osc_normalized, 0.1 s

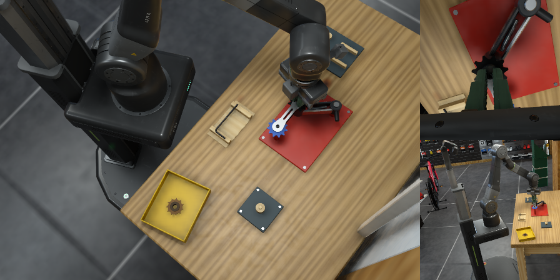R 476 26 95, -1 0 -100, 78 -63 -1, 7. Camera 494 -456 1109, -18 31 -94, 96 28 -9

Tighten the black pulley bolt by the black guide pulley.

[-0.002, -0.003, 0.000, 0.003, 0.001, -0.234, 0.68]
